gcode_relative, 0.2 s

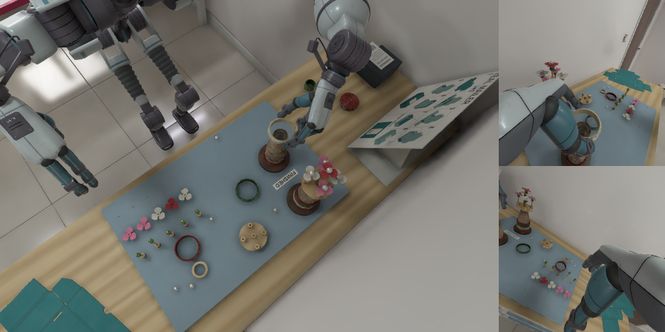R 599 -356 356, 0 -1 -100, 100 0 0, 119, tips 21 -14 152, 30 130 154, 6 130 155. L 789 126 230, -31 -53 -79, -87 50 1, 50, tips 21 -10 154, 22 -104 155, 9 -56 79. Base. Camera 1005 -210 949, -25 24 -94, 62 79 4

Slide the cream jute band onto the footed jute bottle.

T2 G91 G1 X1.0 Y1.5 Z-15.1 A0.0 B0.0 C0.0 S34.4
